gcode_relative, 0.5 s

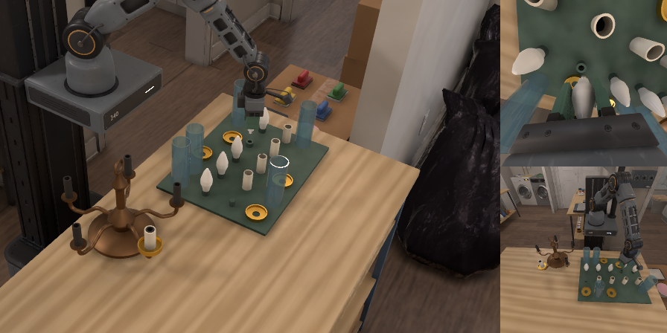R 506 190 109, 1 0 -100, 56 -83 0, 33. Base. Camera 1190 -1239 1259, -33 69 -64, 87 49 9

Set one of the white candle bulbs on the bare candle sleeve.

G91 G1 X5.9 Y-79.2 Z76.8 A0.0 B0.3 C12.7 S29.1
